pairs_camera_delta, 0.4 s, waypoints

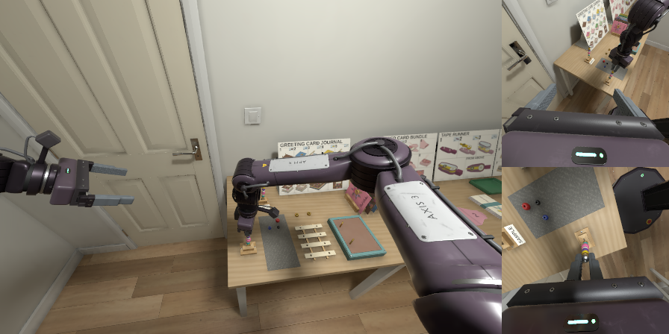R -10 239 631, -1 78 63, -20 61 -77, 13. L -334 47 441, 61 18 77, 59 55 -60, 110. Base. Camera 735, 0 -78 -63

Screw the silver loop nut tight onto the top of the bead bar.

R: position x=+0 y=+1 z=+0 rotation rx=-0.1 ry=+37.7 rz=+30.6 grip=-13 | L: position x=+0 y=+0 z=+0 rotation rx=+0.0 ry=-0.1 rz=+0.1 | base forward=+0 left=+0 turn_left=+0.0
